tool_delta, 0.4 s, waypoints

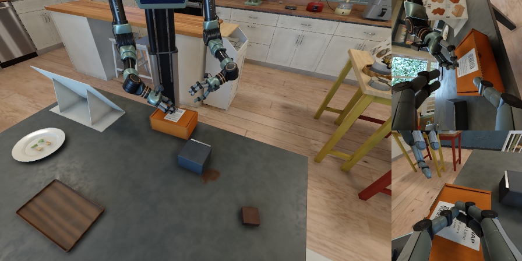R -96 584 764, 82 58 -3, -4 0 -100, 0, tips 0 -4 144, 12 5 146, -12 5 146. L 9 538 819, -82 42 -39, 27 89 38, 60, tips 0 39 146, 12 -38 147, -12 -37 146. Base. Camera 1469, 2 69 72, 100 -3 0

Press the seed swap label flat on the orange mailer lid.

R498469515500500500500t500502500i500500499m500500500 L501500499500500500501t500500500i500500500m500500500 B500500500
